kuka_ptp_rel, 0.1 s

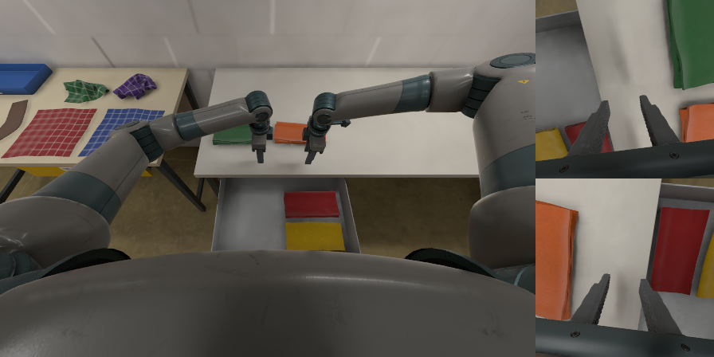R joints 85 34 -114 106 73 -65 -10, 567 -168 905, 7 0 -100, -100 4 -7, 49. L joints 60 18 -78 97 58 -94 -19, 574 27 904, 6 0 -100, 100 -5 6, 50. Torso joints 842. Base. Head 0 62. Camera 121 -1 1548, 47 0 -88, 0 -100 0

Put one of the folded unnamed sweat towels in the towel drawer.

R: PTP_REL {A1 0.29, A2 0.23, A3 -0.16, A4 -2.82, A5 1.42, A6 0.80, A7 -3.21}
L: PTP_REL {A1 0.92, A2 -2.33, A3 0.07, A4 -4.79, A5 0.30, A6 0.81, A7 -2.36}
